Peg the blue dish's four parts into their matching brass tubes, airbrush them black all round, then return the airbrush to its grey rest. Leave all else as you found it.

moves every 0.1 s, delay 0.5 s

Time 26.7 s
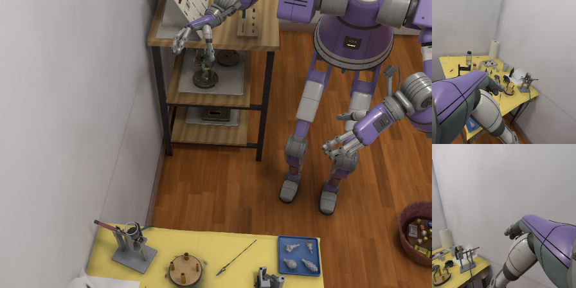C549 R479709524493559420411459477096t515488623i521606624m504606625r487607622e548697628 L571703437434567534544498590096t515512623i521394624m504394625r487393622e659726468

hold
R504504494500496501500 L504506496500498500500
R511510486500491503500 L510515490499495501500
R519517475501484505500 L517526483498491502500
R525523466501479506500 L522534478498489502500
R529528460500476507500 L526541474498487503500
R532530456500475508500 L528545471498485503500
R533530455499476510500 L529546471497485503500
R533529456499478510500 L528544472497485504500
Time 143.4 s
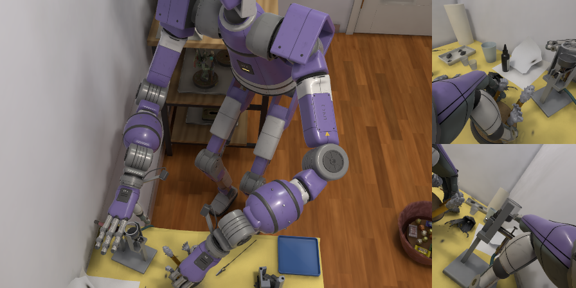C549 R432768398489589456475455414096t547470611i527644597m504653602r482645597e441744515 L474769377465587534556490582062t516491624i521415625m505414625r488402621e566718423

R500520502 L500498501499499500500
R499522502 Li499521499m499510499r502510501
R497524503 L500499500499499501500
R496525504 L500499500
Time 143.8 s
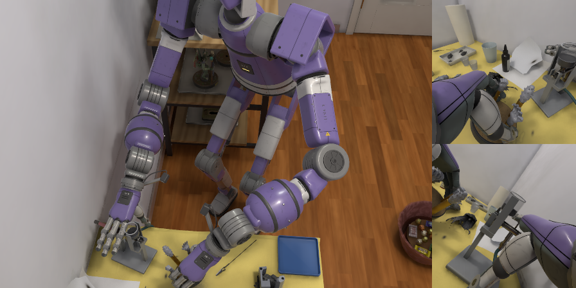C549 R432772398489589456475455415096t547470611i527644596m504653602r482645597e443745515 L474769377465587533555491583062t516491624i521415625m505414625r488402621e566718423

R495525505
R495525506
hold
R497525505i499494508 L499499499
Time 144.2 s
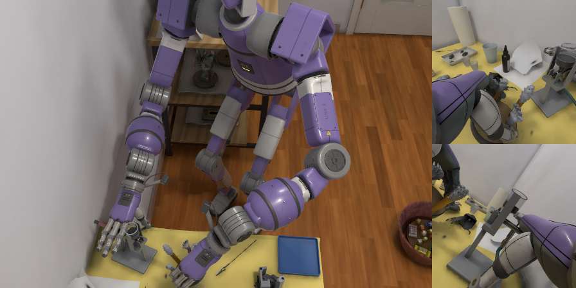C549 R432773398489588453475452416096t547470611i527648591m504653602r482645597e444745515 L474769378464588532554492584062t516491624i520415625m505414625r488402621e567718424

Lt501464493i501522498m499510498r502509501
hold
R500523503
hold
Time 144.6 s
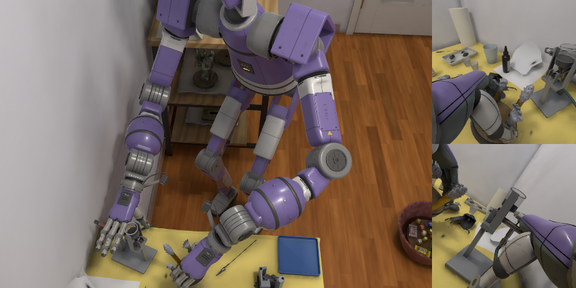C549 R431773398489587452475451416096t547470611i528650589m504653602r482645597e443745516 L474769379463587532554493584062t516491624i519414625m504414625r488402621e568719424

R501523502
hold
hold
R500523503
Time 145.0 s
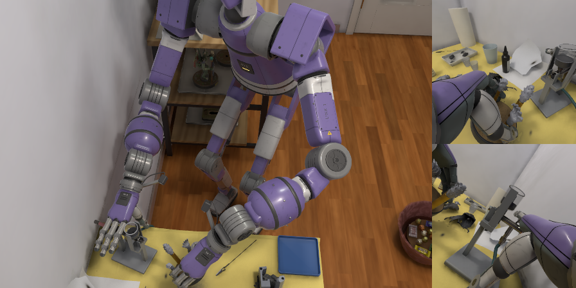C549 R431774398490587452474451416096t547470611i526649589m504653602r482645597e443746516 L474769379463587532554493584062t515491624i520415624m504414625r488402622e568719424

hold
hold
L499500497
hold
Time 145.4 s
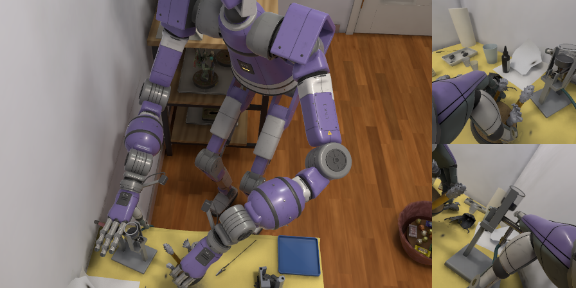C549 R431774398490587452474451417096t547470611i526649589m504653602r482645597e443746516 L474768379463587532554493584062t515491624i520415624m504414625r488402622e568719424

L499500497
hold
hold
L499498499501499502500
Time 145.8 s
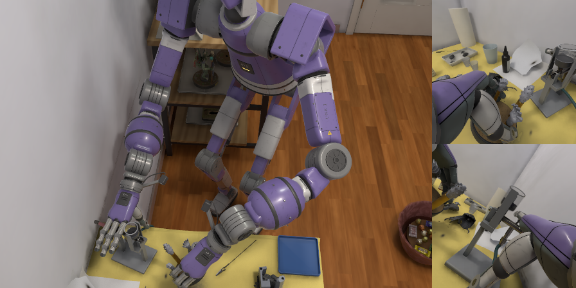C549 R431774398490587452474451417096t547470611i526649589m504653602r482645597e443746516 L474768379463587532554493584062t515491624i520415624m504414625r488402622e568719424

L499496500502499504500
L499496500502500506500
L499496499502500506500
L499497499503500505500
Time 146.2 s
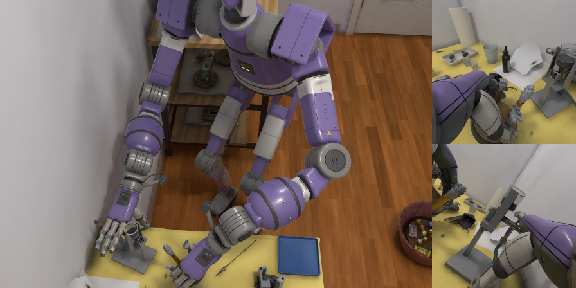C549 R431774398490587452474451417096t547470611i526649589m504653602r482645597e443746516 L474769378463587532554493584062t515491624i520415624m504414625r488402622e567719424

L499496500503499505500
L499497500502499505500
L499497499502500505500
L498497498502500505500
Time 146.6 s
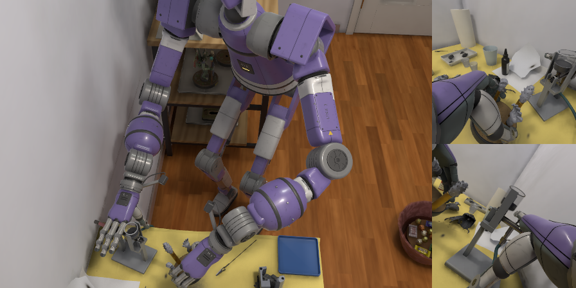C549 R431774398490587452474451417096t547470611i526649589m504653602r482645597e443746516 L473767379457584533554494584062t515491624i520415624m504414625r488402622e568720425

L498498499502500504500
L498498499502499503500
L499498498501499503500
L499499498501499502500
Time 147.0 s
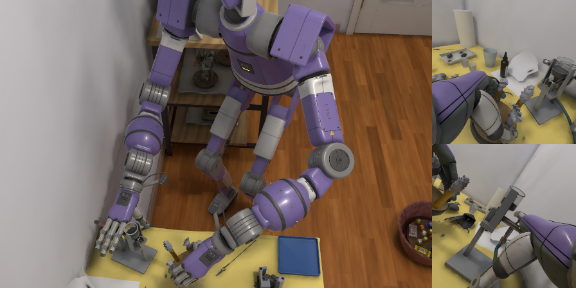C549 R431774398490587452474451417096t547470611i526649589m504653602r482645597e443746516 L473766379450579535553496584062t515491624i520415624m504414625r488402622e570721426

hold
L499499499500499501500
hold
hold
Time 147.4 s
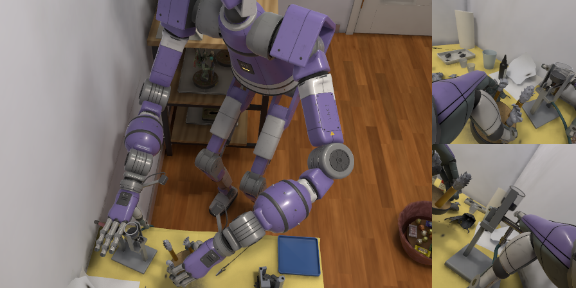C549 R431774398490587452474451417096t547470611i526649589m504653602r482645597e443746516 L472765379446575537553497585062t515491624i520415624m504414625r488402622e570722427

hold
L499501497t503463493i501520499r500509501
R501523503 L499502496
L498503495500499499500
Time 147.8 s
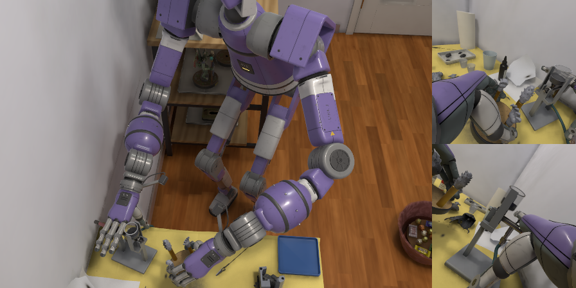C549 R431774398490587452474451417096t547470611i526649589m504653602r482645597e443746516 L472765380443574537552498585062t515491624i520415624m504414625r488402622e571722427

L498503495499499498500
L498503493499499498500
L497503492499499498500
L496504490499499497500
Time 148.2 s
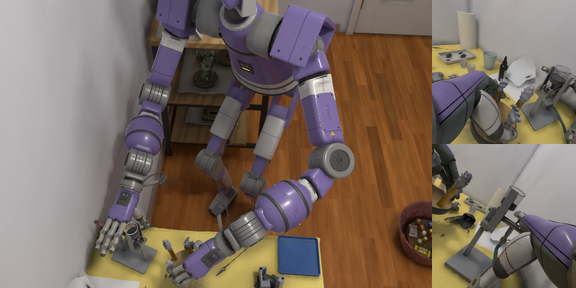C549 R431774398490587452474451417096t547470611i526649589m504653602r482645597e443746516 L472765379443574537552498585062t515491624i521415625m504414625r488402622e571722427

L496505490498499496500
L497504489498499496500
L497503490498499496500
L497502492498499496500
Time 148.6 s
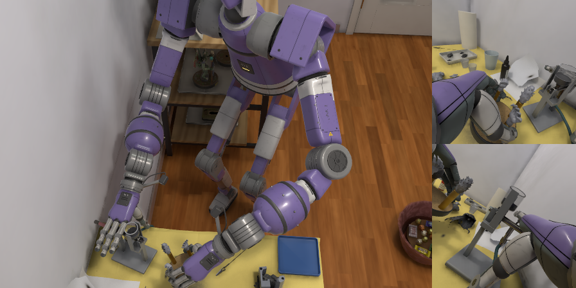C549 R431774398490587452474451417096t547470611i526649589m504653602r482645597e443746516 L471766377444575535551498586062t515491624i521415625m504414625r487402622e569723427

L498502494497499496500
L499501495497498496500
L500501496498498496500
L500501497498499496500
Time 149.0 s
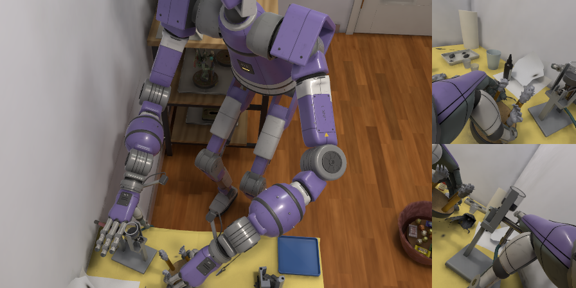C549 R431774398490587452474451417096t547470611i526649589m504653602r482645597e444746516 L470768374447578533550497587062t515491624i521415625m504414625r487402622e565722426

L500500498498499496500
L500500498498499497500
L500500498498499497500
L500500498498499497500
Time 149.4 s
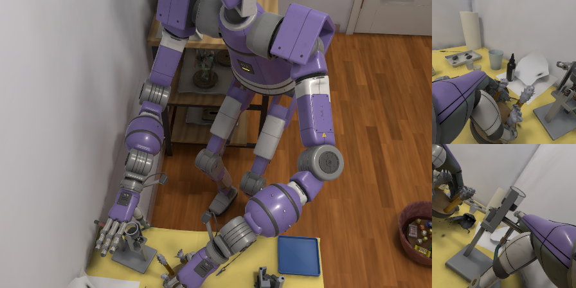C549 R431774398490587452474451417096t547470611i526649589m504653602r482645597e444746516 L469769372450582529548498588062t515491624i521415625m504414625r487402622e563721425

L500499498498499497500
L501498499499499498500t504464493
L501498500499499498500
L501498502499499499500
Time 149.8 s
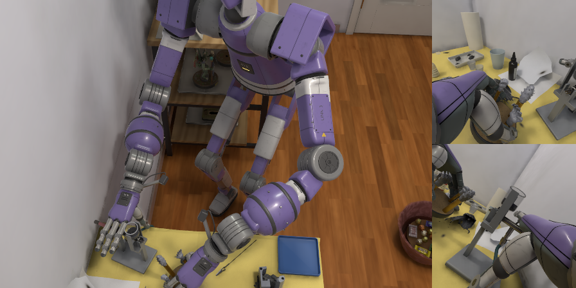C549 R431774398490587452474451417096t547470611i526649589m504653602r482645597e444746516 L470769371453584527547498588062t515491624i521415625m504414625r487402622e563721425

L502497504499499499500
L504496506499498499500
L504496509
L505497512499499499500
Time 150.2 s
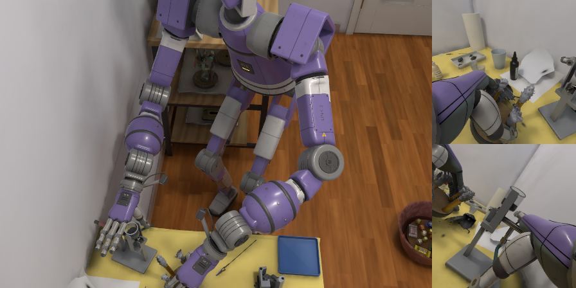C549 R431774398490587452474451417096t547470611i526649589m504653602r482645597e444746516 L470769371456586524545498589062t516491624i521415625m504414625r487402622e563721425

L506498513
L507499514499499500500
L508499515e515500504
L507500514500499499500t501464493m500510497r502508501e513500504
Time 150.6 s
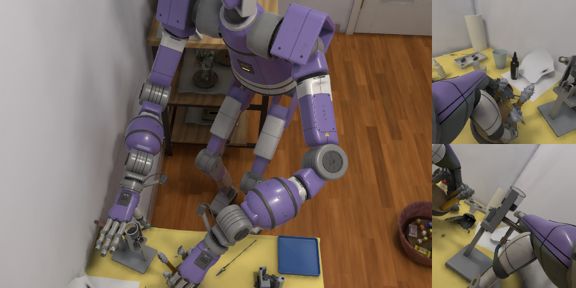C549 R431774398490587452475451417096t547470611i526649589m504653602r482645597e444746516 L471768374456587522543499590062t516491623i521415625m504414625r487402622e566721425

L506501513500498499500e511501504
L504502510e508503505
L503502507499499500500e506502504
L502502503499499500500e504502503
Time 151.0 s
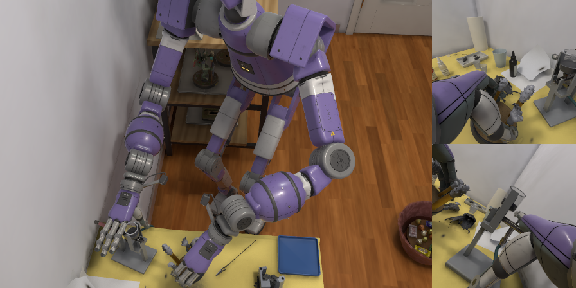C549 R431774398490587452475451417096t547470611i526649589m504653602r482645597e444746516 L474768380456587520542501591062t516491623i521415625m504414625r487402622e571722427

L501503501499499499500e502502502
L498502498499498500500e499502501
L497502495
L496503492
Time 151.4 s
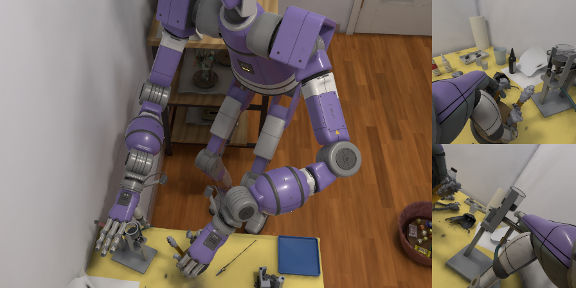C549 R431774398490587452475451416096t547470611i526649589m504653602r482645597e443746516 L476768385455588518540501592062t516491623i521415625m504414625r488402622e576723430

L496503489499499499500
L495502488499498500500
L494501487499498500500
L494500488499498500500
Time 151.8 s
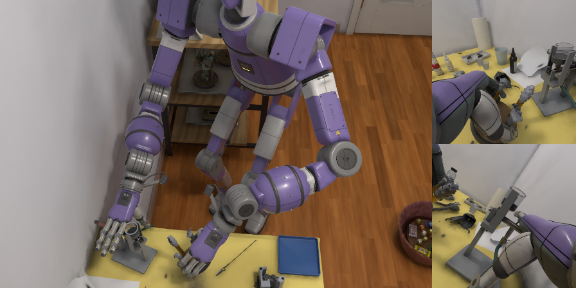C549 R431774398490587452475451416096t547470611i526649589m504653602r482645597e444746516 L477769386455588516538503593062t516491623i521415625m504413625r488402622e577724431

L495499490499498500500
L496496492500498502500
L497493493500498502500
L498492497501498503500
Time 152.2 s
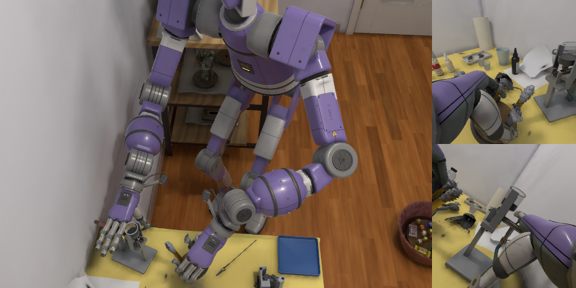C549 R431774398490587452475451416096t547470611i526649589m504653602r482645597e444746516 L475770382454588515536503593062t516491623i521415625m504413625r488402622e574725430

L499493500501498503500
L501495503501499504500
L502497506501499504500
L504498508501498504500
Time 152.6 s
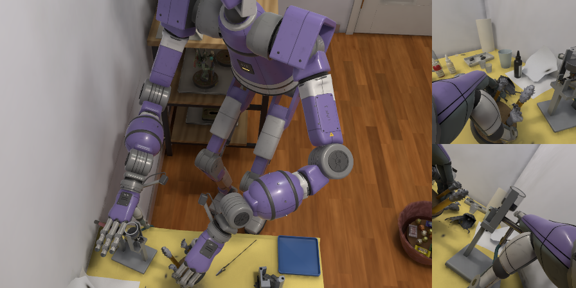C549 R431774398490587452474451416096t547470611i526649589m504653602r482645597e444746516 L473770378452587513533505594062t516491623i521415625m504413625r488402622e571725430

L504498509501498504500
L504500510501498504500
L503501510501498503500
L502501505501499502500
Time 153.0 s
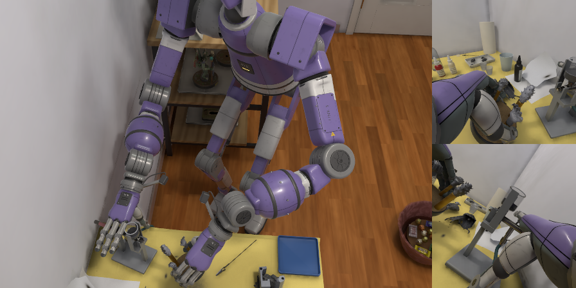C549 R431774398490587452475451416096t547470611i526649589m504653602r482645597e444746516 L473767379447584513531505595062t515491623i521415625m504414625r488402622e572725430

L500500501
hold
hold
hold
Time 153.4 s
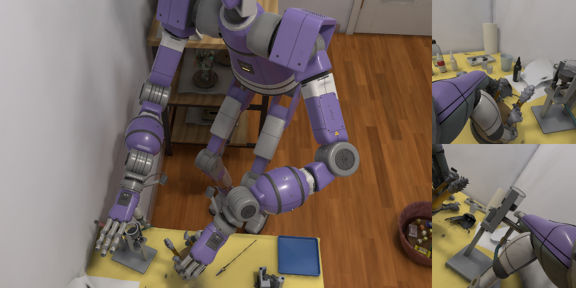C549 R431774398490587452475451416096t547470611i526649589m504653602r482645597e444746516 L474767383442581512529506596062t515491623i521415625m504414625r488402622e577727434

hold
L499501499
hold
hold
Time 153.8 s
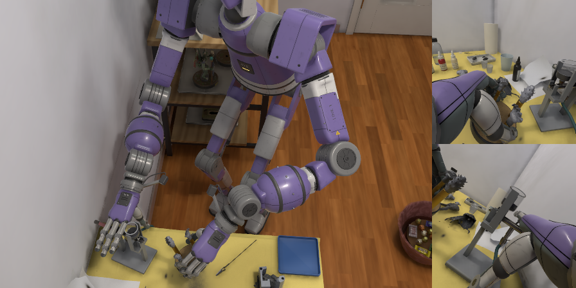C549 R431774398490587452475451416096t547470611i526649589m504653602r482645597e444746516 L475767385440579512528506596062t515491623i521415625m504414625r488402622e578728435

hold
L501500501500499501500
L502500503501499502500
L502501504501499502500
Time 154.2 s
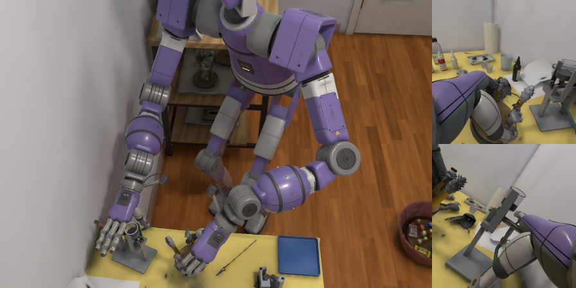C549 R431774398490587452475451416096t547470611i526649589m504653602r482645597e444746516 L474767385440579512528506596062t515491623i521415625m504414625r488402622e578728435

L501500503501498502500
L500502502501498502500
L499501501501498503500
hold
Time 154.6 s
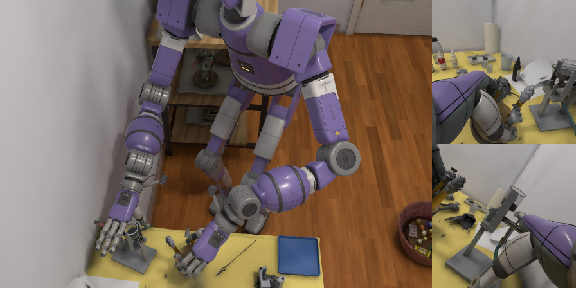C549 R431774398490587452474451416096t547470611i526649589m504653602r482645597e444746516 L475767385439579512527506596062t515491623i521415625m504414625r488402622e578729435

L499499500501499502500
L499499499501499502500t504464494i499521499
L499500499501498503500
L499500499500498502500
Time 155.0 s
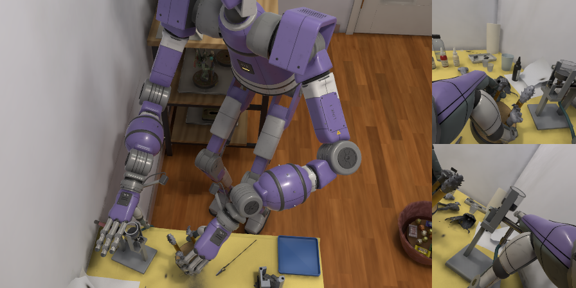C549 R431774398490587452475451416096t547469611i526649589m504653602r482645597e444746516 L475768387436576512525506597062t515491623i521415625m504414625r488402622e579730438

L499500499500498502500
L499499498500498502500
L499500498501498502500
hold
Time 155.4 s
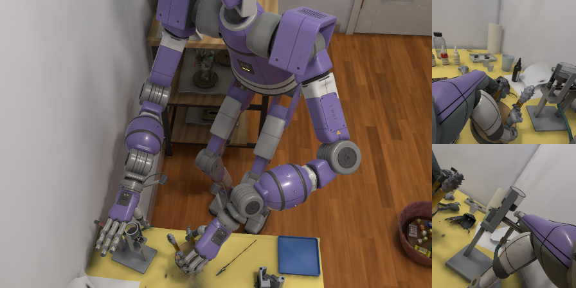C549 R431774398490587452474451416096t547469611i526649589m504653602r482645597e444746516 L475767387433574511523505597062t515491623i521415625m504414625r488402622e580731439

L499499499501499501500
L499499499500498501500
L499499499500498501500
L499500499500498501500t502464493m500510498r501507500
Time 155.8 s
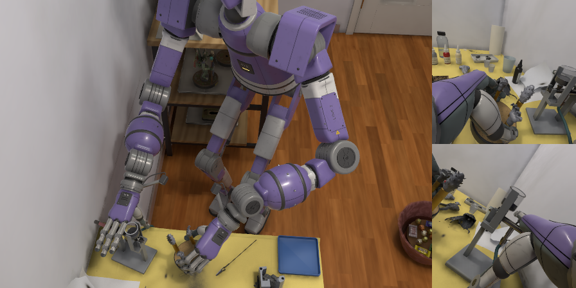C549 R431774398490587452474451416096t547469611i526649589m504653602r482645597e444746516 L474767387430571510519506598062t516491623i520414625m504414625r488402622e580733441

L499500499500498501500
hold
L499500498500498500500r501509501
L499500497
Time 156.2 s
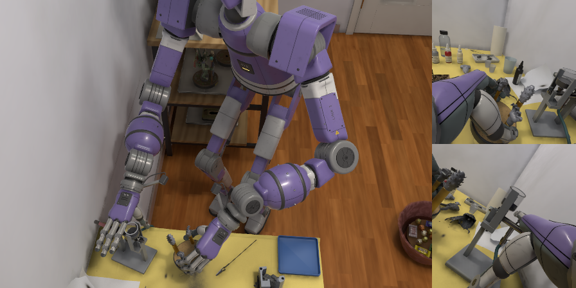C549 R431774398490587452474451416096t547469611i526649589m504653602r482645597e444746516 L474767387429570509518505598062t516491623i520414625m504414625r488402622e579734442

L499500497501498501500e499500500
L499500496500498501500e499500499
L498500496500498500500
L497500495
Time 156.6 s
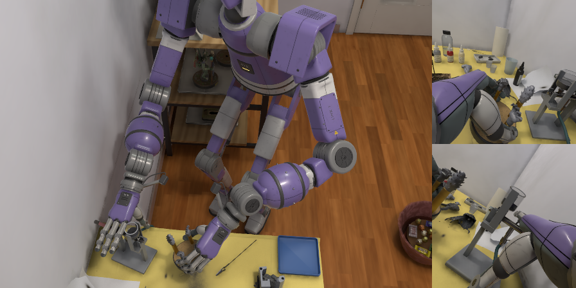C549 R431774398490587452474451416096t547469611i526649589m504653602r482645597e444746516 L474767387427568507515506599062t516490623i520414625m504414625r488402621e579736444

L497500494500498500500
L497500493
L497500493499498499500
L497498492499498499500
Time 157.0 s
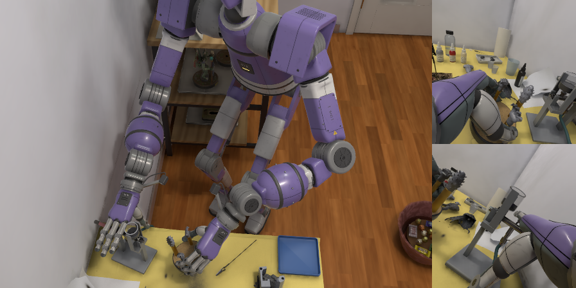C549 R431774398490587452474451417096t547469611i526649589m504653602r482645597e444746516 L474767386426567505512506599062t516490623i520414625m504414625r488402621e578736444

L497499492500498499500t501464493
L497499491500498500500
L497499492500498500500
L497497493500498500500
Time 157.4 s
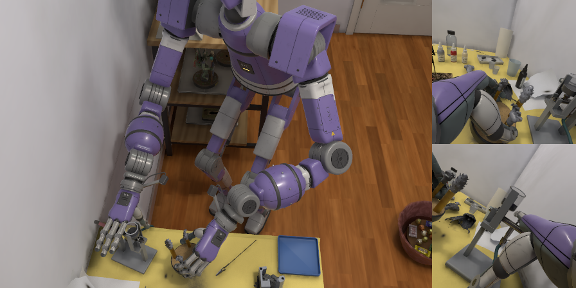C549 R431774398490587452474451416096t547469611i526649589m504653602r482645597e443746516 L472767384426567503509506599062t516490623i520414625m504414625r488402621e576737444

L497496494500498500500
L497497494500498500500
L497498494500498500500
L497497493500498500500
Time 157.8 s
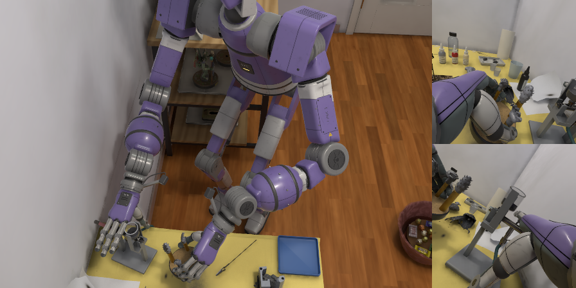C549 R431774398490587452474451416096t547469611i526649589m504653602r482645597e443746516 L471767381426567501507506600062t515490623i520414625m504414625r488402621e574738443

L497497493500498500500
L497497493500498500500
L497498494500498500500
L497498494500498501500
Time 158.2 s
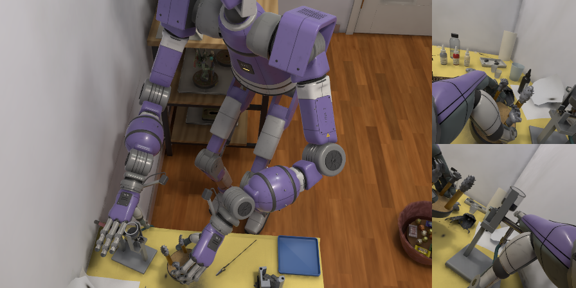C549 R431774398490587452474451416096t547469611i526649589m504653602r482645597e443746516 L470766379426567498504507600062t514490623i520414625m504414625r488402621e571738443

L497498494500498501500t504464493r500509501
L498498495500498500500
L498499496500498500500
hold
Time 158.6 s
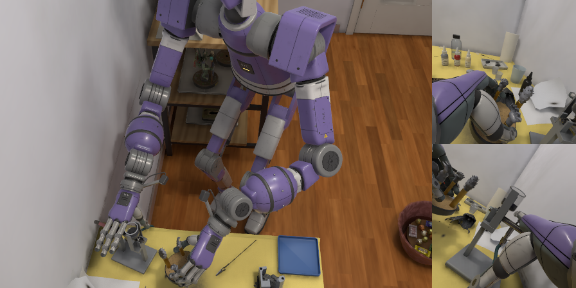C549 R431774398490587452474451416096t547469611i526649589m504653602r482645597e443746516 L469765377425567496501507600062t514490623i520414625m504414625r488402621e569739443

L499500498
hold
hold
L499500498500499500500
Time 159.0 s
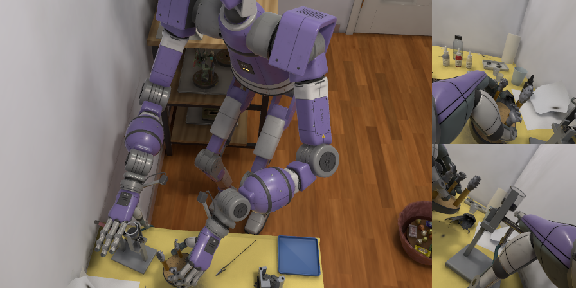C549 R431774398490587452474451416096t547469611i526649589m504653602r482645597e443746516 L468764375425566494498507600062t515490623i520414625m504414625r487402621e567739443

L499500497500498500500
L499500497500498500500
L499500498500498500500
L499500498500498500500
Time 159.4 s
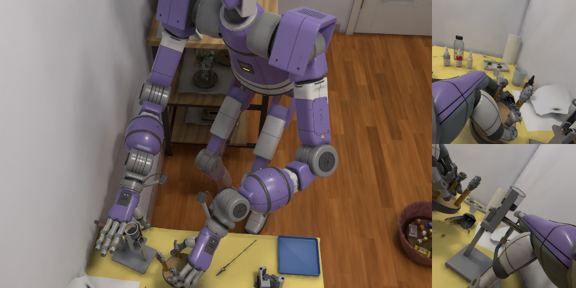C549 R431774398490587452474451416096t547469611i526649589m504653602r482645597e443746516 L468764374425565494497507600061t515490623i520414625m504414625r487402621e566739443

L499500498500498499500
L499500498499498499500
L499501498499498499500
L499501499500498499500
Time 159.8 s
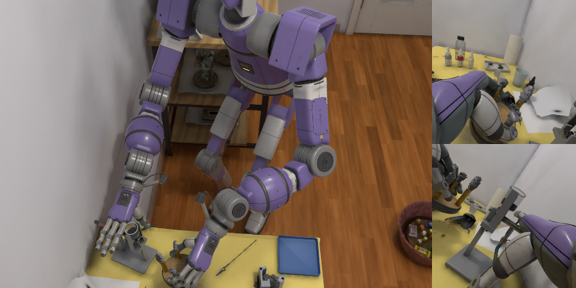C549 R431774398490587452474451416096t547469611i526649589m504653602r482645597e443746516 L468764374424565492495507600061t515490623i520414625m504414625r487402621e566740444

L500501498500497499500
Lt502465493
L500501498499498499500
L500500498499498498500
